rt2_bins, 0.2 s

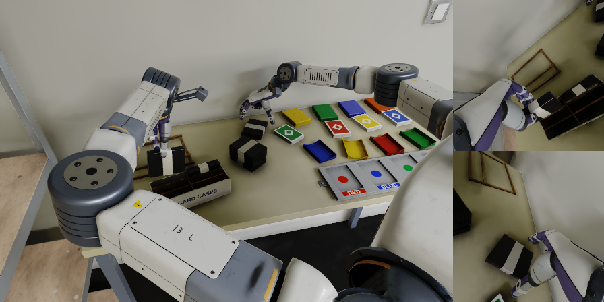R 740 -323 41, 0 0 -100, 88 47 0, 96, tips 15 -13 123, 24 106 124, 6 106 125, -10 40 66, -21 39 59. L 675 111 164, -15 20 -97, -95 25 20, 17, tips 15 -30 124, 24 -62 126, 7 -61 125, -10 -42 56, -22 -42 51. Base. Camera 69 378 671, 60 -49 -63, -65 -76 -3

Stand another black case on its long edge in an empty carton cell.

0 128 128 117 128 128 128 10 128 132 129 128 121 129 128 124 128 128 128 128 128 128 128 130 128 123 127 129 126 250 128 128 128 128 128 128 128 128 128 128 128 128 128 128 128 128 128 128
